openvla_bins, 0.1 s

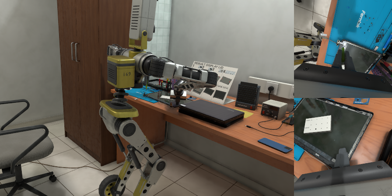R 221 34 1813, 4 57 82, 99 10 -11, 0. L -3 -120 1957, -6 95 30, 63 -20 75, 10. Base. Camera 1320, 4 -96 -29

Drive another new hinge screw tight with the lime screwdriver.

128 128 128 128 128 128 0 129 128 128 125 171 142 0 128 128 128
